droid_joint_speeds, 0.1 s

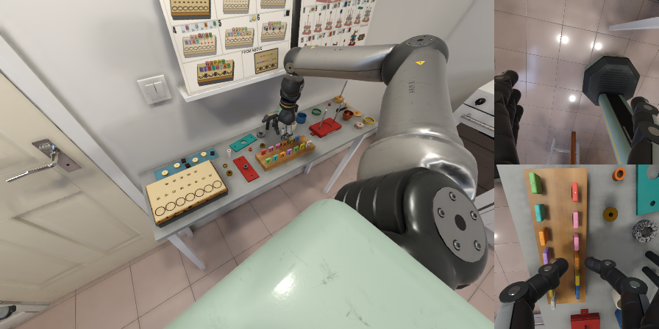R joints 117 68 -132 85 -71 10 112, 511 -537 127, 5 -1 -100, 99 -10 5, 18, tips 0 -19 145, 23 102 129, 0 17 146, -23 102 129. L joints -9 123 16 134 -69 26 -124, 368 364 261, 0 0 -100, 0 -100 0, 126, tips 0 76 145, 23 -74 147, 0 -74 147, -23 -74 147. Torso joints 739. Base. Head -37 51. Camera 115 -47 661, 50 -38 -77, -61 -80 0

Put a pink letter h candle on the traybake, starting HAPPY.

[-0.31, -0.01, 0.17, -0.08, 0.10, -0.09, 0.12, 0.85, 0.000, 0.000, 0.000, 0.000, 0.000, 0.000, 0.000, 0.000, 0.000, 0.000, 0.000, 0.000, 0.03, 0.01, 0.01, -0.01, -0.02, 0.04, -0.01, 0.00, 0.000, 0.000, 0.000, 0.000, 0.000, 0.000, 0.000, 0.000, 0.000, 0.000, 0.000, 0.000, -0.013, 0.000, 0.000, 0.00, 0.00, 0.00]
